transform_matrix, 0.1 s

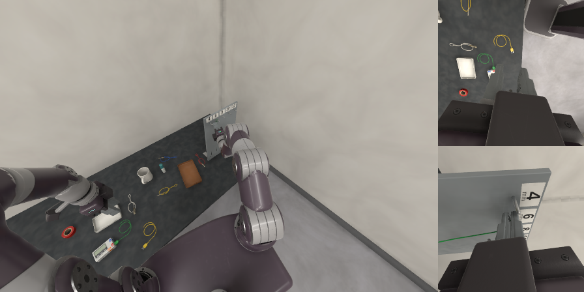R 681 -335 394, 99 -12 7, -5 15 99, 3. L 347 234 469, -2 -10 -99, -100 -8 3, 27. Base. Camera 13 -35 1028, 59 -29 -76, -44 -90 0
right matrix: 0.133 -0.054 0.990 0.681 0.980 0.154 -0.123 -0.335 -0.146 0.987 0.073 0.394; gripper: 0.003
left matrix: 0.078 -0.997 -0.018 0.347 -0.992 -0.076 -0.104 0.234 0.102 0.026 -0.994 0.469; gripper: 0.027
base: 0.000 0.000 0.000

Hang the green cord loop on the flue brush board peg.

right matrix: 0.151 -0.119 0.981 0.681 0.915 0.391 -0.094 -0.338 -0.373 0.912 0.168 0.385; gripper: 0.000
left matrix: 0.078 -0.997 -0.019 0.347 -0.992 -0.076 -0.104 0.234 0.102 0.026 -0.994 0.469
